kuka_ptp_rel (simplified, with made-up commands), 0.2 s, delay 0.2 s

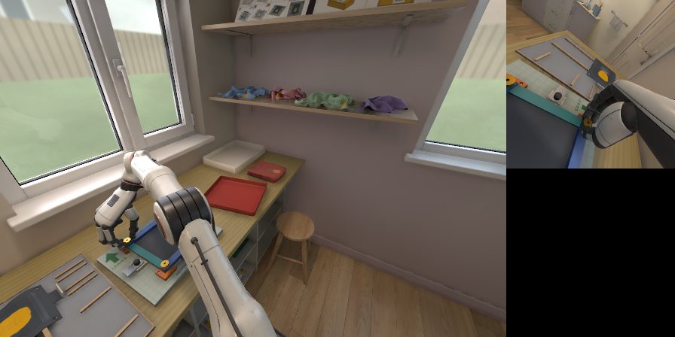R joints 2 46 55 0 109 -145, 705 97 865, 2 0 -100, -24 97 0, 16, tips 21 47 176, 33 85 177, 9 84 177, -14 60 80, -31 60 72. Torso joints 359. Base. Camera 9 95 1452, 64 -59 -49, -68 -73 0

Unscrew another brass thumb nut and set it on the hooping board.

PTP_REL {A1 -0.04, A2 -0.40, A3 0.59, A4 0.36, A5 -0.76, A6 0.17}
GRIP(0.9)
SET_thumb({thumb_x 0.2, thumb_y -1.1, thumb_z 0.8})
SET_index({index_x 0.7, index_y 2.0, index_z 1.0})
